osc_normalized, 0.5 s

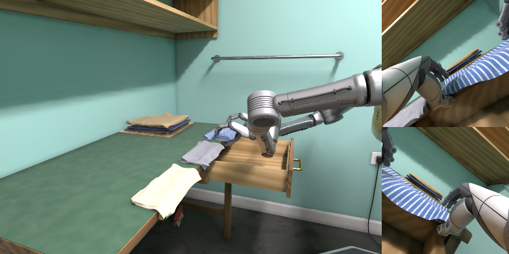R 760 -236 806, 75 13 -65, 64 11 76, 54, tips 12 12 134, 25 83 135, 7 83 135, -11 84 132. L 731 -19 807, 76 8 -64, -64 -7 -76, 51, tips 13 -16 134, 25 -83 136, 6 -83 135, -11 -83 131. Base. Camera 265 1093 1171, 48 -84 -25, -87 -50 -1

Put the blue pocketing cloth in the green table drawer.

[-0.038, -0.005, 0.034, 0.000, 0.000, 0.000, 0.11, 0.000, 0.000, 0.000, 0.000, -0.049, 0.000, 0.000, -0.050, 0.000, 0.000, -0.055, 0.000, -0.036, -0.008, 0.033, 0.000, 0.000, 0.000, 0.33, 0.006, -0.037, 0.000, 0.000, 0.049, 0.000, 0.000, 0.050, 0.000, 0.000, 0.049, 0.000, 0.000, 0.000, 0.000]
